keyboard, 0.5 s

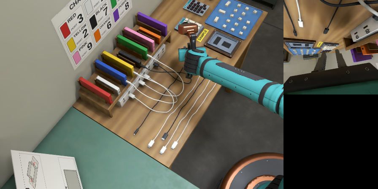R 145 1088 833, 1 63 78, -100 4 -3, 30. Camera 1199, -6 87 49, 100 6 0

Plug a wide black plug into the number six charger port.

> d6 f36 w8 k1 e1 j1
